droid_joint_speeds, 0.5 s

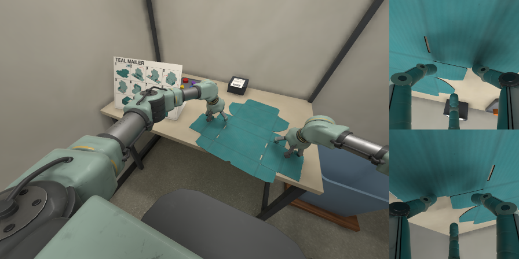R joints 82 30 -102 78 78 -62 36, 674 -181 40, 49 5 -87, 63 67 40, 70, tips 0 -43 147, 37 21 147, -37 21 147. L joints 76 22 -87 49 95 -59 -18, 736 174 39, 45 -21 -87, -38 84 -39, 71, tips 0 45 147, 37 -22 147, -37 -22 147. Torso joints 338. Base. Camera 87 34 594, 63 29 -72, 42 -91 0

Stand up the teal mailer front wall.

[0.01, 0.02, 0.00, 0.05, -0.02, -0.01, 0.04, 0.51, 0.000, 0.000, 0.000, 0.000, 0.000, 0.000, 0.000, 0.000, 0.000, 0.01, 0.04, -0.02, 0.09, -0.03, 0.00, 0.07, 0.50, 0.000, -0.002, 0.002, 0.000, 0.000, 0.000, 0.000, 0.000, 0.000, 0.000, -0.002, 0.000, 0.000]
